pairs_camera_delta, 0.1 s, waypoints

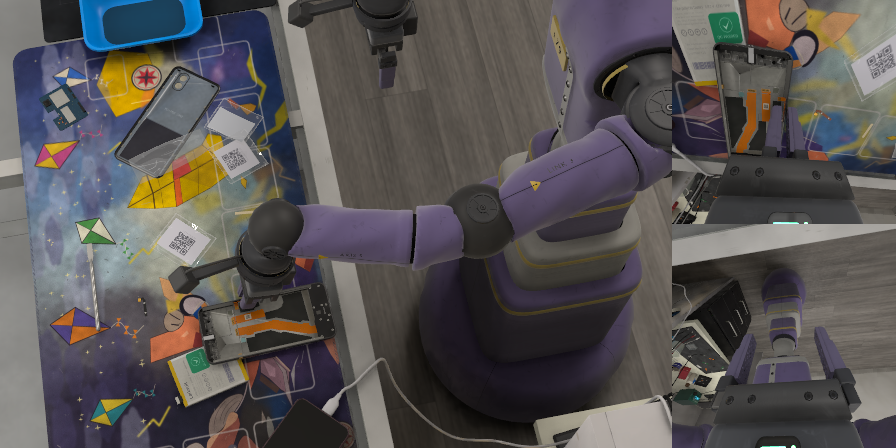R 55 -214 1404, 1 41 91, -19 -90 40, 68. L -109 88 1383, -25 46 85, -23 -88 41, 6. Camera 1323, -1 -41 -91

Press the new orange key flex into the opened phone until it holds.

R: position x=+0 y=+0 z=+0 rotation rx=-0.1 ry=+0.0 rz=+0.0 | L: position x=-4 y=+0 z=-1 rotation rx=-1.2 ry=-0.5 rz=+0.3 grip=+6
